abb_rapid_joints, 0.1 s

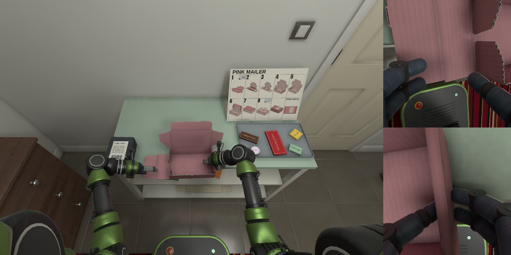R joints -4 -4 97 46 -78 84, 498 -104 35, 26 11 -96, 1 -99 -11, 4, tips 0 -10 141, 12 11 144, -12 12 144. L joints 24 -5 97 67 -107 65, 450 197 70, 27 -45 -85, -16 -89 42, 45, tips 0 31 146, 12 -30 147, -12 -31 147. Torso joints 641. Base. Head 0 54. Camera 111 0 891, 58 0 -82, 0 -100 0
T_ROB_R: MoveAbsJ [-3.5,-4.0,97.2,46.5,-78.0,84.5], vmax, fine, tool0;
T_ROB_R: g_MoveTo 4.3;
T_ROB_R: Set_thumb [0.0,-9.7,141.1];
T_ROB_R: Set_index [11.5,11.1,144.0];
T_ROB_R: Set_middle [-11.5,12.3,143.9];
T_ROB_L: MoveAbsJ [23.7,-5.3,97.0,67.0,-106.5,65.0], vmax, fine, tool0;
T_ROB_L: g_MoveTo 45.1;
T_ROB_L: Set_thumb [0.0,31.4,145.8];
T_ROB_L: Set_index [11.5,-30.5,147.0];
T_ROB_L: Set_middle [-11.5,-31.0,146.6];
Set_torso [641.0];
Set_base [0.0,0.0,0.0];
Set_head [0.0,54.3];

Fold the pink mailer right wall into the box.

T_ROB_R: MoveAbsJ [-3.3,-3.9,96.9,46.8,-78.0,84.2], vmax, fine, tool0;
T_ROB_R: g_MoveTo 6.0;
T_ROB_R: Set_thumb [0.0,-10.7,141.1];
T_ROB_R: Set_index [11.5,13.1,144.0];
T_ROB_R: Set_middle [-11.5,14.3,143.9];
T_ROB_L: g_MoveTo 44.9;
T_ROB_L: Set_thumb [0.0,31.2,145.7];
T_ROB_L: Set_index [11.5,-30.4,147.1];
T_ROB_L: Set_middle [-11.5,-30.6,147.0];
Set_base [0.0,0.1,0.0];
